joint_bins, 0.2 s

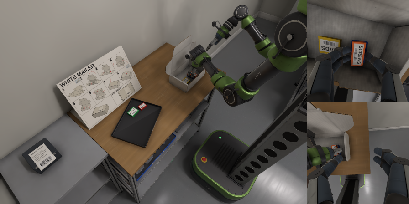R joints 5 -3 124 44 -100 92, 491 -174 198, 37 2 -93, 3 -100 -1, 75, tips 0 -47 146, 12 46 147, -12 46 147. L joints -26 9 84 31 -67 116, 510 -37 34, 10 2 -99, 14 -99 -1, 33, tips 0 25 145, 12 -24 147, -12 -25 146. Torso joints 751. Base. Camera 93 851 929, 40 -46 -79, -75 -66 1

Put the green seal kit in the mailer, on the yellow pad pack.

128 128 128 128 128 128 154 128 128 128 128 128 128 128 128 128 128 128 135 127 122 132 69 128 128 128 128 128 128 128 128 128 128 128 128 128
